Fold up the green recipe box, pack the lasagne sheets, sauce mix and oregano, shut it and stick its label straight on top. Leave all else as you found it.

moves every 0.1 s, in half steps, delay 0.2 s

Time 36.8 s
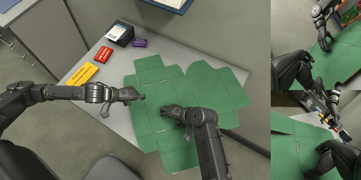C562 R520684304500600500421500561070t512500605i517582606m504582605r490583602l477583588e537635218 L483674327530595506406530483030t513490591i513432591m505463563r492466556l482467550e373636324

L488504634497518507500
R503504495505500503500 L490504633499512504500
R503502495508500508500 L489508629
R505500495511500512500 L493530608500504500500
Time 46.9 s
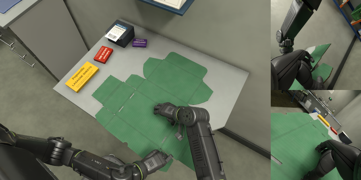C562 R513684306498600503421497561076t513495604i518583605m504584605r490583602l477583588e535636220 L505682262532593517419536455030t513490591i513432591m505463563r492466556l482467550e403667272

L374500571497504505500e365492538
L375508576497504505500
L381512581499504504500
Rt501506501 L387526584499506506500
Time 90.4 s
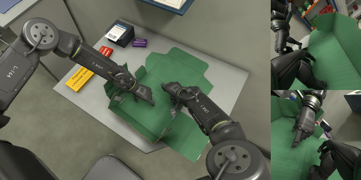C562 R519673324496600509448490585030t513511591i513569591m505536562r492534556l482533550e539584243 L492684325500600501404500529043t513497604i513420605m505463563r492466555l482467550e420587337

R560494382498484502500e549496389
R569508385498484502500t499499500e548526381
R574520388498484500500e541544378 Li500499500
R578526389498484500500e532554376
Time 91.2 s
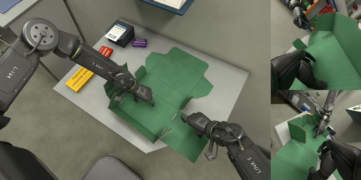C562 R539672287494600508434490574030t513510591i513569591m505536562r492534556l482533550e553591206 L492684325500600501404499529044t513498604i512420604m505463563r492466555l482467550e420587337

R533562462
R515534484500496500500
Lt500497501i501498500
hold
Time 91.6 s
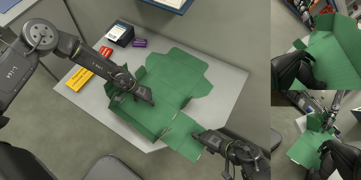C562 R548683276494600506429491570030t513510591i513569591m505536562r492534556l482533550e552598202 L492684325501600500404500530043t512498603i512420605m505463563r492466555l482467550e419587337

Lt499497501
Li501497499
R495514505 Lt499497501
R492532510
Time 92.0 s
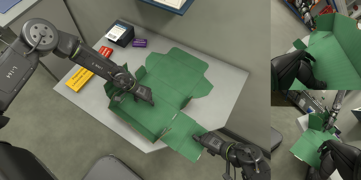C562 R548683276494600507429491570030t513510591i513569591m505536562r492534556l482533550e552599202 L492684325500600500404500529044t513498604i512421605m505463563r492466555l482467550e419587337

R487536513
R483524516 Lt499498501
R481510516 Li501496500
R482502518
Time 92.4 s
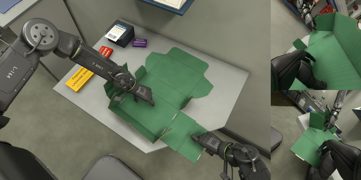C562 R547688277494600507429491570030t513510591i513569591m505536562r492534556l482533550e552601205 L492684325500600501404500529044t513498604i513420604m505463563r492466555l482467550e420587336

R485490516
R487474513t500502500i499501501
R485454514503498503500 Li501495499
R481438516508498510500t501505498 Li501494499
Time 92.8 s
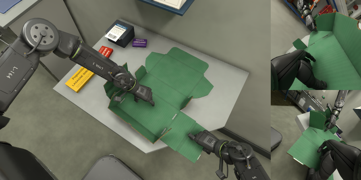C562 R545687278494600507429491570033t512507592i513568591m505536562r492534556l482533550e552600205 L492684325500600501404500529044t512499604i512421605m505463563r492466555l482467550e420587337

R473432524514498515500t501507498
R464434530516500517500t500508497 Li501493499
R457444536516500519500 Lt499498500
R451456539516500519500t500508497
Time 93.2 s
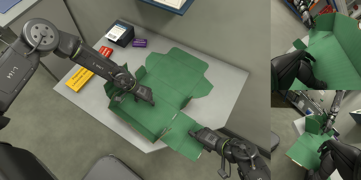C562 R543677280489599512429484569035t513506592i513569592m505536562r492534556l482533550e552597202 L492684325500600501404500529044t512499604i512421605m505463563r492466555l482467550e420587337

R476464522514500517500t500507498 Li501495499
R510470492514500515500t500505498
R540488469t500501499 Lt500497501i501497500
R549514461503500503500
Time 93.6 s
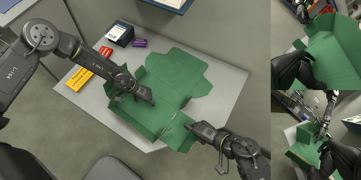C562 R537669285480596520431472567026t513514589i513569592m505536562r492534556l482533550e552597199 L492684325499600501404499529046t512499604i513417604m505463563r492466555l482467550e420586336

R546540465t500498500 Lt499497501i500499500
R542552468495500497500t500496501
R529570481492500493500t500495501 Li500499500
R509588496490500490500t500496501 Li500499500
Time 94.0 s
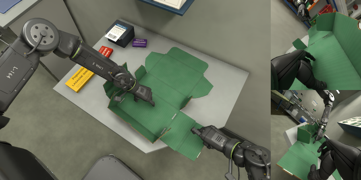C562 R544671279478595522432468566026t513514589i513569592m505536562r492534556l482533550e552600196 L492684325499600501404499529046t512499604i513417604m505463563r492466555l482467550e420587336

R483580518490500490500 Li500500499
R463552535492500492500 Lt500496501i500500499
R450500544497500497500 Li500501500
R444450545505500503500
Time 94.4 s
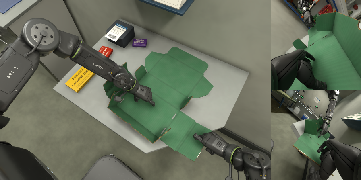C562 R546684278482597518431475568030t513510591i513569592m505536562r492534556l482533550e551605201 L492684325499600501404499529047t512500604i513418604m505463563r492466555l482467550e421586336

R448414542513500512500
R449396540521500520500e505472485 Lt500495501i500501501
R448396544524500525500 Lt500494501i500501501
R441400550526500527500t500501500
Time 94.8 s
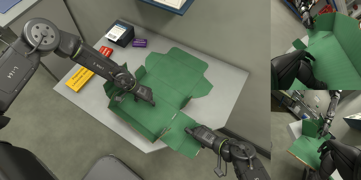C562 R537676285480596521431471567031t513509591i513569592m505536562r492534556l482533550e552601201 L492684325499600501404499529047t512500604i513418604m505463563r492466555l482467550e420587336

R431420558519500520500
R420440567508500510500 Li500502501
R410468575498500498500
R403492581492500492500
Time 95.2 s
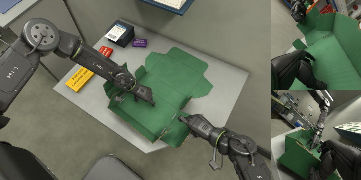C562 R527660293468589532436454562031t513509591i513569592m505536562r492534556l482533550e552599202 L492684325499600501404499529047t512500604i513418604m505463563r492466555l482467550e420587336

R403518583487500488500 Li500502501
R407532580487500487500t500502500 Li500503501
R430532562489500488500t500501500 Lt500494500
R459522538
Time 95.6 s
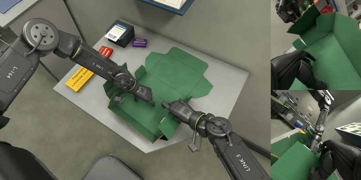C562 R511659306472592528434460564030t513511591i513569592m505537562r492534556l482533550e551596218 L492684325500600501404499529046t512500604i513418605m505463563r492466555l482467550e420587336

R493496508t500499500 Li500504500
R521470483t499498500
R539450471 Lt500494501i500505500
R544440466t500497500 Li500506501
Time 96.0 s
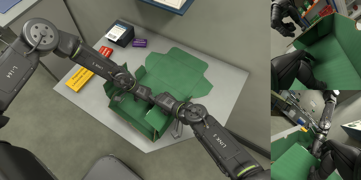C562 R505661311476594524433466565028t513512591i513569592m505537562r492534556l482533550e549593223 L492684325500600501404499530046t512499604i513417604m505463563r492466555l482467550e420587336

R547430463 Li500506501
R549418461 Li500506501
R540430469 Li500506501
R525456482
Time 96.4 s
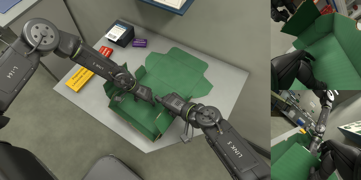C562 R512651305476594525433465565031t513509591i513569592m505537562r492534556l482533550e551586214 L492684325500600501404499530047t512500604i513418604m505463563r492466555l482467550e420587336

Li500507501
R500496502498500500500t500501500
hold
R498500502
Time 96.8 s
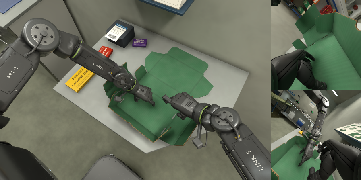C562 R517643301476594525433465565031t513509591i513569592m505537562r492534556l482533550e552583210 L492684325500600501404499530047t512500604i512418604m505463563r492466555l482467550e420587336

R508504510500500498500t500503500i500497500 L494520499497500495500t500496502i500503503
R534516534501498494500t501505500i501492500 L499502494494496483500t500502501i500498502
R558528559502498489500t501506500i501495500 L504486489492492471500t500503500i500496500
R575538574501496485500i501495500 L510478488491482469500t502504499i501494498
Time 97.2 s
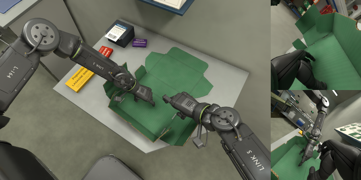C562 R517643302476594525433466566028t513511591i513568592m505537562r492534556l482533550e552583211 L492684325501600500404500529046t511500604i512419606m505463563r492466555l482467550e419587337

R577544573503496485500i500497500 L513476487492472473500t503503499i500494498e494490501
R575554563502496483500i500497500 L513478487497462484500t502504500e532464487
R573570552502498483500t500501500 L515486486498458492500t501505500e549460479
R571584544502498483500t500501500 L516492490502454498500t500504500e547474480
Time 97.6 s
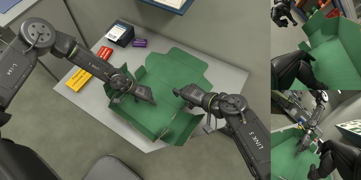C562 R530650314482595524429470564020t514517591i514561592m505537562r492534556l482533550e549589223 L494682323515599497403515518053t512505603i513415605m505463563r492466555l482467550e417586338

R561586534503498485500t500503499i501496499r500500499l500500499 L515498495500454500500t500503500e543484480
R538562522t500502500i500500499r499500500l500499500 L514500497500454502500e541490481
Rr500500501 L511500495499454506500e544494478
R502508502501500496500r500500501 L511500494498454509500e544490476
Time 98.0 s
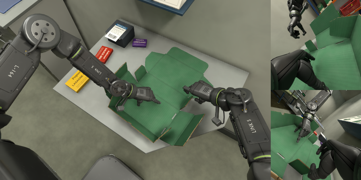C562 R542663321489596525425475562016t514519590i514558591m505537562r492534555l482533550e545599233 L498680322517598501402517493060t513510603i512413605m505463563r492466555l482467550e424582334

Ri500501501 L511500494496454511500e542494476
L511502495494456511500e540498477
R498500498 L511504495494456511500e535504480
L511504495494456511500e529510483
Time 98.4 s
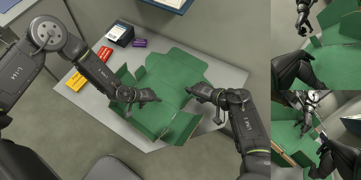C562 R543665322491596526425477562017t514519591i514560591m505537562r492534556l482532550e545599234 L500680321512599503406512467060t513511603i512413605m505463563r492466555l482467550e431580331

L511502495494456511500e529516483
L511502495495456513500e524518487
L509506496494460511500e517528492
L505518497495472507500e510542498
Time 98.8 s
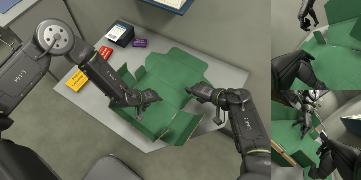C562 R543665322491596526425477562017t514519591i514560592m505537562r492534556l482532550e545600234 L502681321505600502417505444060t513511603i512413605m505463563r492466555l482467550e435582328

L502528498e497556507
L498536498e492554510
L496534499e493548506
Le497534503
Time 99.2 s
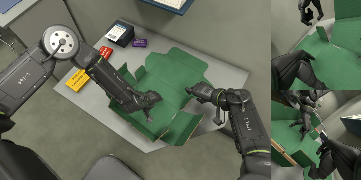C562 R543665322491596526425477562017t514519591i514560592m505537562r492534556l482532550e545599234 L503684320500600500427500432060t513511603i512413605m505463563r492466555l482467550e435589328

L496520501500500502500i501498499
hold
L496520501
Lt501498501
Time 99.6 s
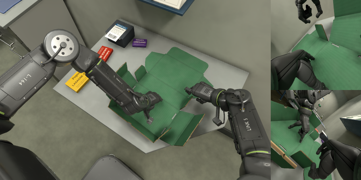C562 R543665322491596526425477562017t514519591i514560592m505537562r492534556l482532550e544600234 L503685320500600500427500432061t512512603i512412604m505463563r492466555l482467550e435591329

Li502497499
hold
Lt501497501
Li502497499
Lt501497501i502496499
hold
Lt501496501
hold
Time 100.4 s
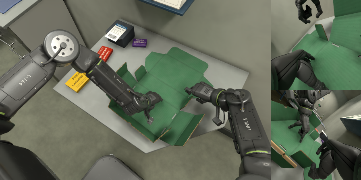C562 R543665322491596526425477562017t514519591i514560592m505537562r492534556l482532550e544600234 L503685320500600500427500432062t512512603i512411604m505463563r492466555l482467550e435591329

hold
R496514501 L496522501e498520500
R495530503 Lt501496501i502498499e495530503
R493544506 L496524501
R492546508t501503500i500497500 Lt501495501e487534507
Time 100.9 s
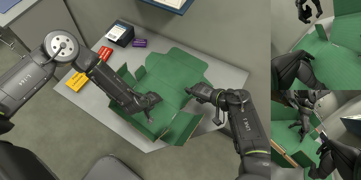C562 R542667322491596526425477562017t514519591i514560592m505537562r492534556l482532550e544601235 L503685320500600500427500432062t512511603i512410603m505463563r492466555l482467550e434592329

R493540508t501505500i501495500 Lt501495501i502499500
R493534506i501495500
Ri500495500 Lt501495501i502500501
R496514501498500498500i500495500 L498524500
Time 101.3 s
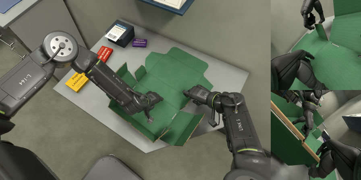C562 R541674323491596526425477562011t514523591i515556592m505536561r492534556l482532550e542606237 L503685320499600499427499432062t513511603i513409603m505463563r492466555l482467550e433594330

Rt500501500i500495500 Li502501501
R498510500t500502500i501495500
Rt500503500i501495500 Li502502501
Rt500503500i501495500
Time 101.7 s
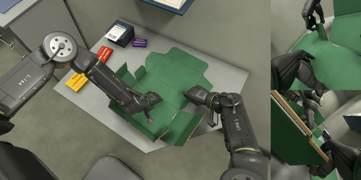C562 R541675323492596525425478562006t515525591i515550592m506536560r492534556l482532550e542606237 L503685320499600499427499432062t512511603i513409603m505463563r492466555l482467550e433594330

Rt500503500i501495500
Rt500504499i500495499 Li502502501
Rt500501499i500498499r500500499
Rt501508495i501493495m500500499r500500498l500501499 Li502503501
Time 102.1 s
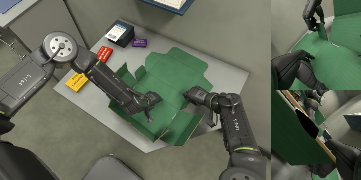C562 R541675323492597525425478562000t515528591i516544592m505537562r492534556l482532550e542607237 L503685320499600499427499432062t513511603i513410603m505463563r492466555l482467550e433594330

Rt502515490i503487490m500500497r500500497l501500498
Rt503521486i504484486
Rm500500497r500500497l501500498
Rt503522486i504482486m500500497l501500498 Li502504502
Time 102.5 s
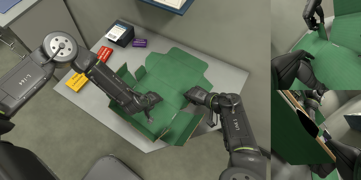C562 R541676323492597525425478562000t515530590i516542590m505537560r492533553l483533548e542607237 L503685320499600499427499432062t513512603i513410603m505463563r492466555l482467550e433594330

Rr500500498
Rt503522485i504482485r500500498l500500498
Rm500500497r500500498l500500498 Li502505502
hold
Rr500501498l500501498
Rm500500498
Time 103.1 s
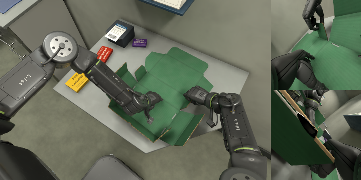C562 R541675323492596525425478562000t515530591i516541591m505538556r492533550l482533545e542607237 L503685320500600500427500432062t513512603i513410604m505463563r492466555l482467550e433594330

hold
hold
Rm500500498r500501499l500501499
Li501505502
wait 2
Rm500499499r499501499
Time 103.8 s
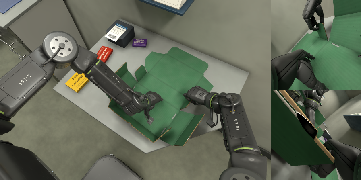C562 R541675323492596525425478562000t515530591i516541591m505538553r492535547l482535543e542607237 L503685320500600500427500432062t513512603i513410604m505463563r492466555l482467550e433594330

Li502506502
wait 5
R487492497492496492500 Li502507502
R473482490486490481500e506440507
R462476484480490474500e507420505
R454476477477494470500 Lt502494501i502507502
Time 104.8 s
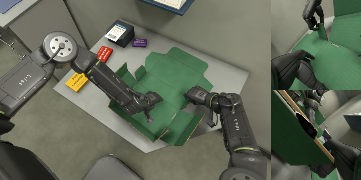C562 R540675323494597523424480561000t515530591i516541591m506538553r491536547l482535543e542603238 L503685320500600500427500432063t513512602i513410603m505463563r492466555l482467550e433594330

R451482474478502472500i505482483 Li502508503
R451488472480508474500 Li502510503
R448494470481516480500e488422511 Li502511503
R448500470484524483500e483430516 Li502512503
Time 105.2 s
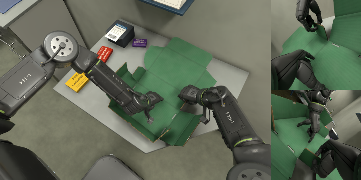C562 R534671319510599512421501561000t513530591i516541592m506538552r491536547l482535543e542589239 L503685320500600500427500432063t512512602i513411604m505463563r492466555l482467550e433594330

R447506471488528490500t507522483e481442516 Lt503494501
R447512471495530495500e480450519 Li503513503
R452520468503524503500t509523482e494474501
R455526465508516510500 Lt504493502
